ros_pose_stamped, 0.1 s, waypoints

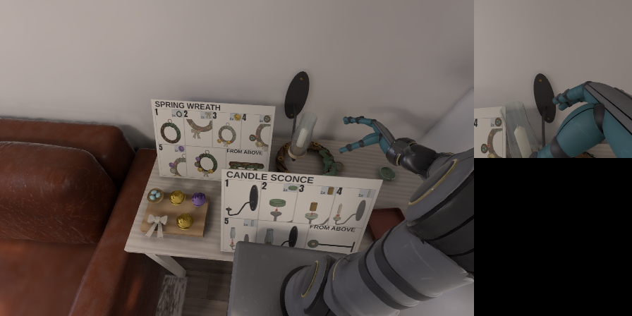R 433 -69 328, 25 81 -54, 97 -21 12, 81, tips 13 -10 103, 18 89 104, 3 90 105. Base. Camera 11 167 776, 57 7 -82, 12 -99 0
pose: {position: {x: 0.4331, y: -0.0692, z: 0.3277}, orientation: {x: -0.664, y: -0.572, z: -0.407, w: 0.258}}
gripper: {position: 0.0806}
thumb: {thumb_x: 0.0126, thumb_y: -0.0103, thumb_z: 0.1033}
index: {index_x: 0.0178, index_y: 0.0890, index_z: 0.1043}
middle: {middle_x: 0.0034, middle_y: 0.0896, middle_z: 0.1053}
base: {forward: 0.0000, left: 0.0000, turn_left: 0.000}

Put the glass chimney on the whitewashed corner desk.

pose: {position: {x: 0.4779, y: -0.0506, z: 0.3516}, orientation: {x: -0.686, y: -0.628, z: -0.276, w: 0.244}}
base: {forward: 0.0006, left: 0.0006, turn_left: -0.001}
